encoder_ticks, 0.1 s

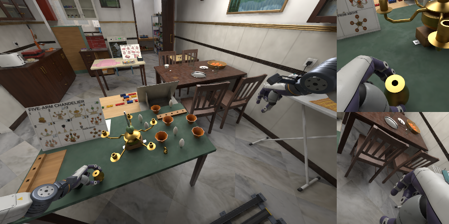R joints 97 80 -79 110 70 -74 41, 541 -418 1178, 9 -2 -100, 98 -17 9, 26, tips 15 18 124, 15 76 125, 7 43 74, -10 40 66, -21 39 59. L joints 46 90 -103 116 -37 -20 158, 377 376 832, 17 -47 -87, -94 -35 0, 41, tips 14 -18 124, 23 -74 126, 6 -74 125, -10 -41 59, -21 -40 53. Torso joints 756. Base. Head 0 40. Camera 136 0 1478, 77 0 -64, 0 -100 0
3157,2958,1146,3304,2847,1206,2517,26,15,18,124,15,76,125,7,43,74,-10,40,66,-21,39,59,2574,3077,876,3372,1625,1821,3843,41,14,-18,124,23,-74,126,6,-74,125,-10,-41,59,-21,-40,53,756,0,0,2048,2047,2500

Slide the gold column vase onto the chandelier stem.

3156,2958,1145,3304,2846,1206,2517,27,15,18,124,15,76,126,7,43,74,-10,41,66,-22,39,60,2580,3104,893,3398,1684,1836,3786,26,16,-33,121,23,-66,124,6,-67,123,-10,-42,57,-21,-40,52,756,0,0,2048,2047,2500
